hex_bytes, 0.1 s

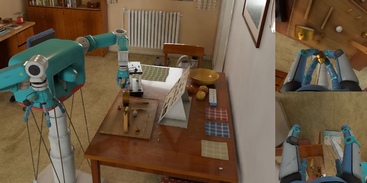R -361 639 959, -1 100 1, -45 -1 89, 126, tips 0 -73 123, 72 0 123, 0 72 123, -72 0 123. L -82 892 1701, 0 100 0, 89 0 -46, 19, tips 0 16 122, 16 0 122, 0 -16 122, -16 0 122. Base. Camera 1847, 1 48 88, 100 -2 0

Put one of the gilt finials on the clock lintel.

8008008008008008000008008008008008008008008008008008008009548077957FF7F7591F79800800800800800800800800800800800800800800800
